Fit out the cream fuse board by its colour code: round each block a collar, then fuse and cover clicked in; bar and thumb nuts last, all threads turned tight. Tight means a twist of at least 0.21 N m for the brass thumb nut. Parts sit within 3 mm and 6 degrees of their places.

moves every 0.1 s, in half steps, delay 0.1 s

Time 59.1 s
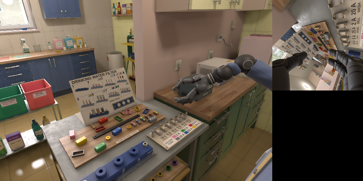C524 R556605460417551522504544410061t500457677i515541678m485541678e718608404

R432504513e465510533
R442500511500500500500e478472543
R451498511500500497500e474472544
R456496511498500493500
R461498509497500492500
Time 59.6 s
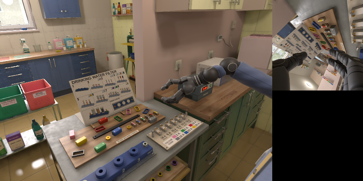C524 R541606465416549523501544410061t500457677i515541678m485541678e708608415

R463496509497500492500
R465498511497500489500
R466498509497500486500
R469498509497498483500
R472498509497498480500
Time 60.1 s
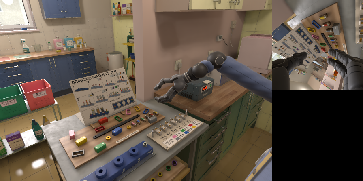C524 R531607468422558521506541409061t500457677i515541678m485541678e692608428

R472498509495500479500
R472498509495500479500
R473500510495500479500
R478498509497498480500e436470541
R477496506497498480500e454450539
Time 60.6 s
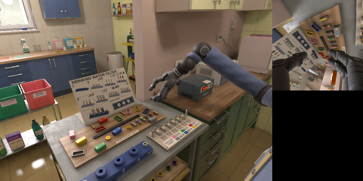C524 R524608471433572517514535407061t500457677i515541678m485541678e672603442

R480498506497500480500e468430539
R480498506497500483500e475422534
R480498506497500483500e478420532
R482498507497500483500e475420529
R480500509497498483500e472422526
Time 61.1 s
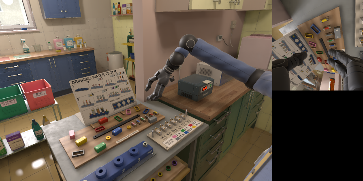C524 R519609474446583514520529406061t500457677i515541678m485541678e662585452

R479500507497498483500e469422523
R479498507497500483500e462422522
R479498507497500483500e459426519
R478500509495500482500e452422518
R476500510495500479500
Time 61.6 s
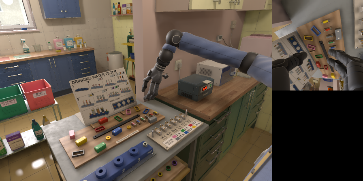C524 R514610477459591510524522406061t500457677i515541678m485541678e652563458

R473500510497498477500e434410514
R470500510495498476500e427396510
R469498512497500475500e412396505
R466502512495500473500e397398498
R465502516495498470500e381400491
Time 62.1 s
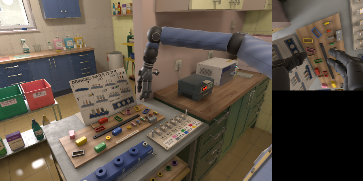C524 R507612481479598505529511405061t500457677i515541678m485541678e632538462

R466506520495498473500e381416485
R471514525497500477500e391442484
R479524530498500484500e412462485
R487534537500500492500e435466484
R492542543e452472487
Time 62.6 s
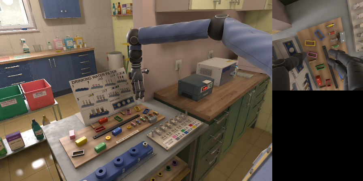C524 R500617488499600500531500405061t500457677i515541678m485541678e604517458

R494544541e457482490
R495534531503500500500e469498495
R498524520e480512500
R499510507
hold
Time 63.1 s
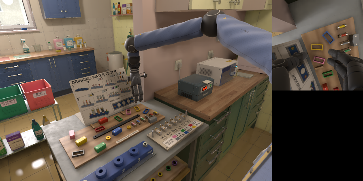C524 R498627497501600500531500405061t500457677i515541678m485541678e595513455

hold
hold
hold
hold
R497498497
R494496494
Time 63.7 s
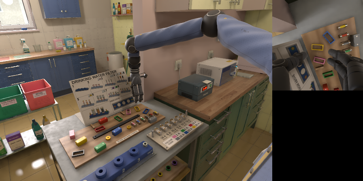C524 R498627497500600501531501405061t500457677i515541678m485541678e595513455

R491496492
hold
hold
hold
R509508503
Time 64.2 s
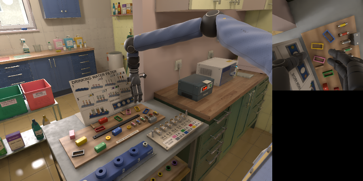C524 R497627497500600501531501405061t500457677i515541678m485541678e594513455

R516522507497500500500
R511534505497502500500
R504542501497502500500
R500546497
R499546496
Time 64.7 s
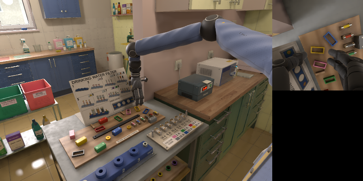C524 R499636498501600498530498405061t500457677i515541678m485541678e595518457

R500544494
R501540496
R500530497
R500520497
R500508497
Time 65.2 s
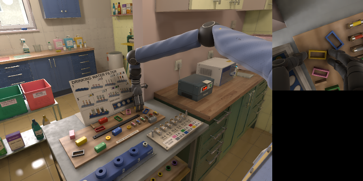C524 R499647498501600498530498405061t500457677i515541678m485541678e594525458

hold
hold
R500498497t500505500i500495500m500495500
R500496497
hold
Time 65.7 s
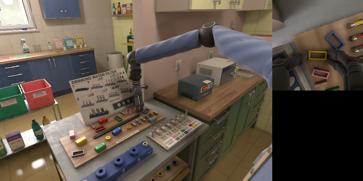C524 R499647498500600499530499405058t500458676i515539678m485539678e594526458

Rt500501500i500499500m500499500
R500496494t500503500i500498500m500498500
R500494494t500506499i500496499m500496499
R500484497
R500468497t500506499i500495499m500495499e496486496
R504448493e503472494
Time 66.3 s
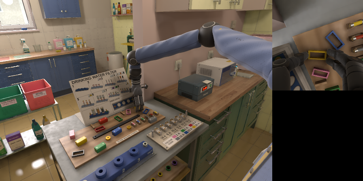C524 R499646498500600499530499405053t500461676i515536678m485536678e594525458

R510434484
R530436463500494500500
R553452440500488500500
R565472427500486500500
R569488419499484499500e576486501
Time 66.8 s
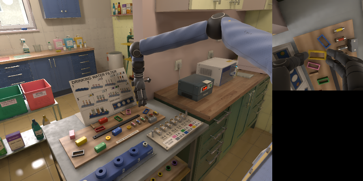C524 R506632491500600499534499406052t500461676i515536678m485536678e605515457

R569498417499482499500e575490500
R569498417499482499500e575498500
R569498417499482499500e574500499
R571498415499482499500e571500496
R571498418499482499500e572502494
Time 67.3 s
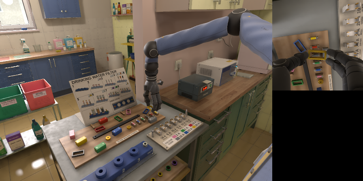C524 R524631470500600500549500413052t500461676i515536678m485536678e626512457

R571500418497482500500e571504493
R566502420497484500500
R559508427499486499500
R540522450499490499500
R521530473499494499500
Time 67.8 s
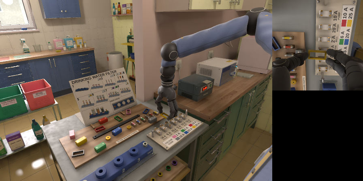C524 R542632449499600501561501421052t500461676i515536678m485536678e644512455

R507522487
R501506496
R500498497
hold
R500500497
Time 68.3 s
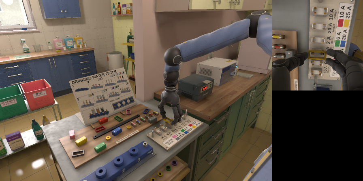C524 R545637446500600500564500423052t500461676i515536678m485536678e646515455

R500510497
R500522497e497510503
R500524497
R500520497
R499518496
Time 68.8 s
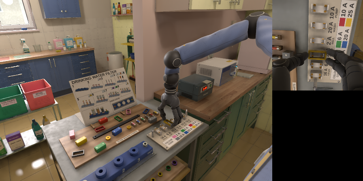C524 R545641445500600500563500423052t500461676i515536678m485536678e645517456

R499518496
R500516497
R500516497
hold
hold
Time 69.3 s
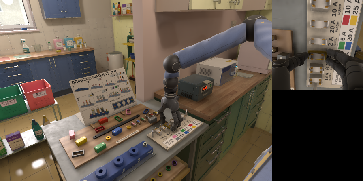C524 R545647445500600500563500423052t500461676i515536678m485536678e644520457

hold
Rt500504499i500497500m500497500
Rt500501500i500499500m500499500
Rt500499500i500501500m500501500
R500496497t500498500i500502500m500502500
R500484497t500497500i500504500m500504500
R499468496t500497500
R490442493500498500500i500503500m500503500e504474493
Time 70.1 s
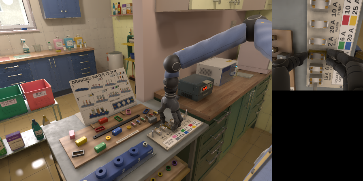C524 R545645445500600500564500423058t500459677i515539678m485539678e644520457

R476428488500496500500i500502500e489460492
R443438476500486500500e450460497
R413462463500478500500m500501500e411472503
R395482457500472500500e390482505
R394494454500470500500e388490503
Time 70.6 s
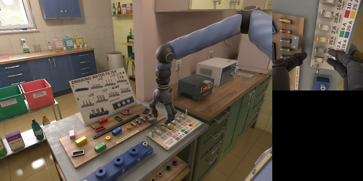C524 R531632440500600500572500431061t500457677i515541678m485541678e634510456

R397498454500472500500e390494499
R397496454500472500500e391496495
R394496454499470501500e391498489
R393498453499470501500e392498485
R393498453500470503500e394498481
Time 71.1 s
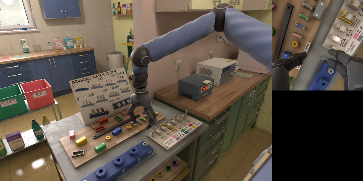C524 R503631428501600499589499454061t500457677i515541678m485541678e602507454

R394498454501470501500
R396498455501472501500
R394498454500472503500
R394496454500470503500e400504462
R394496454501470501500e399500455
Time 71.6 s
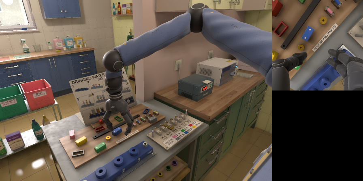C524 R474632416500600499598499480061t500457677i515541678m485541678e572506447

R394496454501470501500e401502452
R394498454499470501500e404504450
R396498455500472503500
R397498454501472501500
R399502455501472501500
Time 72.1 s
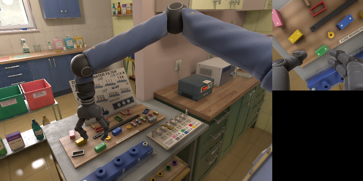C524 R445631405501600500600499508061t500457677i515541678m485541678e545506433

R407508458500474503500
R436520472500482503500
R467530485501490501500
R489522495
hold
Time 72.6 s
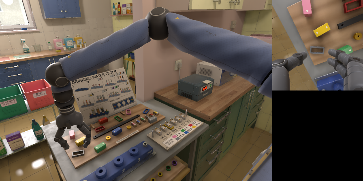C524 R427637397501600500597499525061t500457677i515541678m485541678e526510420

hold
hold
hold
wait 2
R501500499
hold
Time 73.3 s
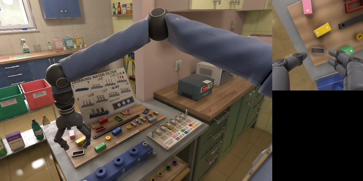C524 R427637397500600500597500525061t500457677i515541678m485541678e526510420

hold
hold
R500514497
R501532496
R500540494500502497500
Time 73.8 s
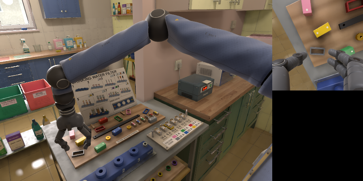C524 R427639397500600500597500525061t500457677i515541678m485541678e526511420

R499536496e483524492
R499528496
R501520499
R501508499
hold
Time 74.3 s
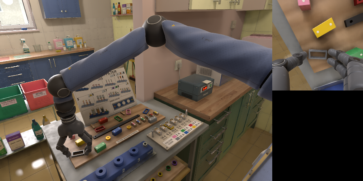C524 R427647397501600500597499524061t500457676i515541678m485541678e523516419

hold
R500500500t500504500i500496500m500496500
R499496501t500505500
Ri500495500m500495500
Rt500505500i500496500m500496500
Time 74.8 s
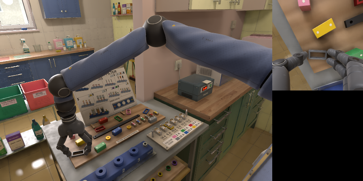C524 R427647397501600500597499524056t500460676i515538678m485538678e524517420

Rt500502500i500499500m500498500
R501494499t500505499i500497500m500497500
R501484499
R501470499t500506499i500496499m500496499
R504448499i500495499m500495499
R513432501500502500500
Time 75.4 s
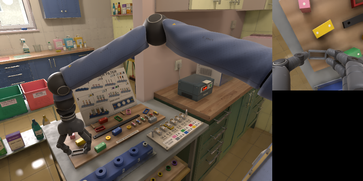C524 R427644398501600500597499524052t500462676i515537678m485537678e524515420

R541432512500512500500
R571446521500522500500
R594468532500528500500
R602490532499532499500t500505500i500496500m500496500e585498562
R604498533499534499500t500498501i500502501m500502501e587500559
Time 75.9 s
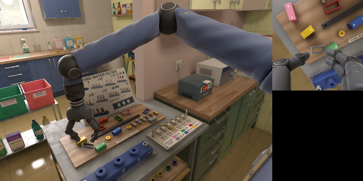C524 R441630402500600500599500510044t500466676i515533677m485533677e539505429

R604500533499534499500
R575498523501524499500
R534498508501510499500
R503498497500502497500
hold
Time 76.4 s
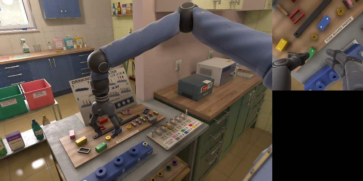C524 R462630409500600500599500486048t500464677i515534678m485535678e558505441

hold
hold
R489498495500518500500t500503500i500496500m500496500
R474498489500538500500t500505500i500495500m500495500
R463498487501558501500t500501500i500499500m500499500
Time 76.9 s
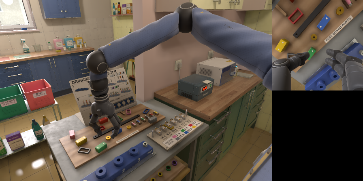C524 R461630409501600499598499481047t500465677i515534678m485534678e557506440

R456498485503572500500t500504499i500497499m500497499e464522488
R453498485501578499500t500501500i500499500m500499500e457500475
R453496485500580500500t500504499i500497499m500497499e457502475
R453496485501580501500t500505499i500496499m500496499e461518482
R456500485501580501500e461506477
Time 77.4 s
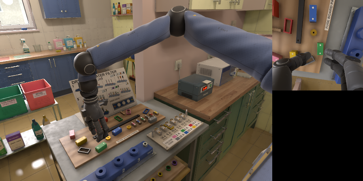C524 R450630406501600499567499425038t500469676i515530678m485530678e548509436

R456500485501578501500t500498501i500502501m500501501e458504474
R454500484503578500500t500497501i500502501m500502501e459516477
R456508485503578500500e457512473
R459516488501574501500e461516477
R470526491501548501500e473528488
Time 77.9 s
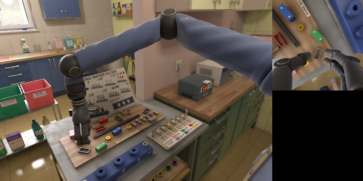C524 R438631403501600500499500400037t500470676i515529678m485529678e537511429

R486536492501522501500e479538496
R496524496e492522500
hold
R501498499500500500500
R500498497
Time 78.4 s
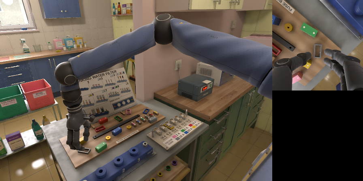C524 R433637402500600500475500403037t500470676i515529678m485529678e533515427

hold
R500500497
R500514497
R500530497
R497536497
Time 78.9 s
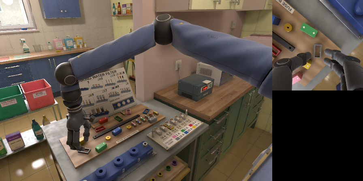C524 R433639402500600500475500403037t500470676i515529678m485529678e532516428

R497534497
R499528496
R501518496
R500508497
hold
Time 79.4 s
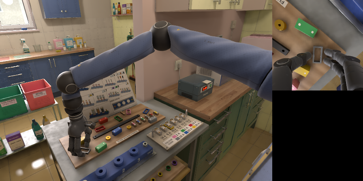C524 R433647402500600500475500403037t500470676i515529678m485529678e531522428

hold
R500500497t500504500i500496500m500496500
R500498497500502500500
Rt500505500
Rt500505500i500496500m500496500
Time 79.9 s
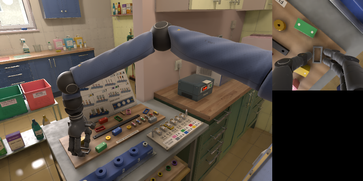C524 R433647402500600500474500403031t500472676i515526678m485526678e531522428

Rt500505500i500496500m500496500
Ri500496500m500496500
R500498497500498500500t500502499i500499500m500500501
R499498496t500505498i500498499m500499499
R490500490t500506498m500498499
R484500485i500496499m500496499
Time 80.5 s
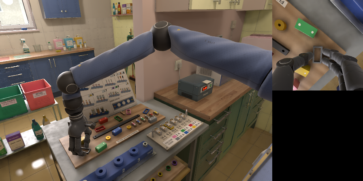C524 R433647402500600500475500403026t500475676i515523678m485524678e531522428

R487500488
hold
hold
R500500497
Rt500504499i500498499m500498499
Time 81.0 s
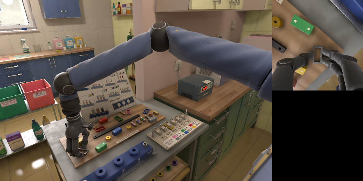C524 R431647400500600500475500403024t500476676i515523678m485523678e529523426

Rt500501500i500499500m500499500
R500498497t500499500i500501500m500501500
R500488497t500498500i500502500m500502500
R500476500500504500500t500497500i500504500m500504500
R500472500500524500500t500496500i500505500m500505500e504492501
R500476497500544500500t500488500i500512500m500512500
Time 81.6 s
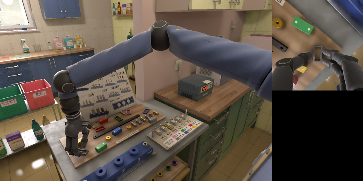C524 R431644400500600500472500404030t500473677i515525678m485526678e529522426

R500484497500564500500t500485500i500515500m500515500e499508501
R500490497500576500500e497498497
R500490497500582500500t500493500e500500500
R500490497500582500500i500503500e496496496
R500492497500582500500e499500499
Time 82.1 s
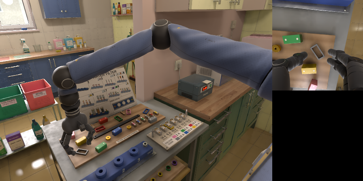C524 R431641400500600500419500441060t500458677i515541678m485541678e530521427

R499492496500582500500e496498496
R500494497501582499500e496500496
R500490497501578499500e494506497
R500486497500562500500e497498497
R500484497500542500500e497482492
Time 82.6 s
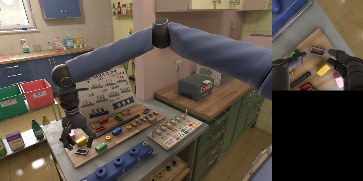C524 R431639400500600500401500511061t500457677i515541678m485541678e530519427

R500486497501520501500e497482492
hold
R501498499500500500500
hold
hold
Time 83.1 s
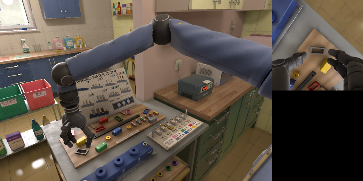C524 R431637400500600500403500525061t500457677i515541678m485541678e530516426

hold
R500514497
R500530497501500501500
R500538494
R499534496
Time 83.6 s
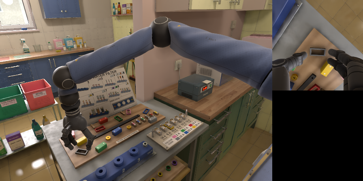C524 R431642400499600500403499525061t500457677i515541678m485541678e530518426

R500528494499498501500
R500518497
R501508499
hold
hold
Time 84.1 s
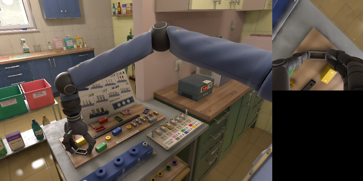C524 R431647400499600500403499524061t500457677i515541678m485542678e530523427

R500500500t500504500i500496500m500496500
R500498500501502501500t500505500i500495500m500495500
hold
Rt500505500i500496500m500496500
R500498497i500498500m500498500
R500496497500498500500t500506499i500496500m500496500
